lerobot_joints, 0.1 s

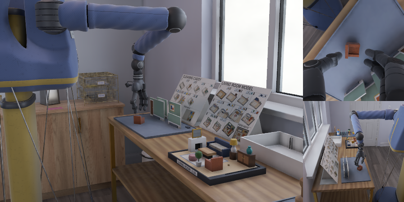R joints 90 5 -111 113 -71 -10 146, 522 141 99, 1 1 -100, 63 78 1, 60, tips 0 -42 177, 15 40 178, -15 41 178. Torso joints 815. Base. Camera 196 -1858 508, 20 96 -18, 98 -20 -2
{"j1.pos": 89.5, "j2.pos": 4.7, "j3.pos": -110.9, "j4.pos": 113.5, "j5.pos": -70.5, "j6.pos": -9.6, "j7.pos": 146.1, "grip.pos": 40, "thumb_x.pos": 0.0, "thumb_y.pos": -42.2, "thumb_z.pos": 176.8, "index_x.pos": 15.2, "index_y.pos": 40.4, "index_z.pos": 177.9, "middle_x.pos": -15.2, "middle_y.pos": 40.8, "middle_z.pos": 178.4, "t1.pos": 814.9, "forward.pos": 0.0, "left.pos": 0.0, "turn_left.pos": 0.0}

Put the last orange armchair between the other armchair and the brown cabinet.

{"j1.pos": 89.2, "j2.pos": 4.8, "j3.pos": -111.1, "j4.pos": 113.4, "j5.pos": -70.3, "j6.pos": -10.0, "j7.pos": 145.8, "grip.pos": 40, "thumb_x.pos": 0.0, "thumb_y.pos": -42.3, "thumb_z.pos": 176.8, "index_x.pos": 15.2, "index_y.pos": 40.5, "index_z.pos": 177.8, "middle_x.pos": -15.2, "middle_y.pos": 40.9, "middle_z.pos": 178.3, "t1.pos": 814.7, "forward.pos": 0.0, "left.pos": 0.0, "turn_left.pos": 0.0}
